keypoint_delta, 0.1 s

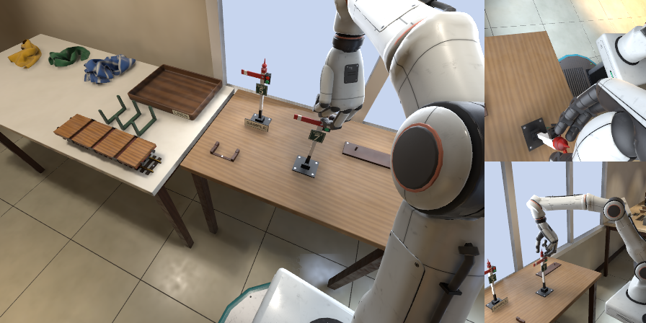R 254 449 530, -8 91 42, 17 42 -89, 28, tips 21 42 177, 33 90 178, 8 92 178, -14 58 83, -31 57 75. Base. Camera 738, 0 80 60, 100 0 0

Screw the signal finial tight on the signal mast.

R522499511436498474478502484t500498500i500502500m501500500r500499504l500499503 B500500500
